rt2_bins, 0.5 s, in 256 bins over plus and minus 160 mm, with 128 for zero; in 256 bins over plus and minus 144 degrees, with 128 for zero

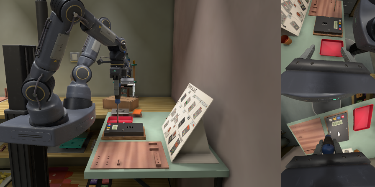R 328 20 239, 0 0 -100, -4 100 0, 33. L 295 318 160, 14 -69 -71, -98 -20 0, 89. Base. Camera 616 -1023 443, -16 97 -19, 99 17 1

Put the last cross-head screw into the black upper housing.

0 127 208 116 128 128 176 255 128 128 128 128 128 128 48 128 128 128
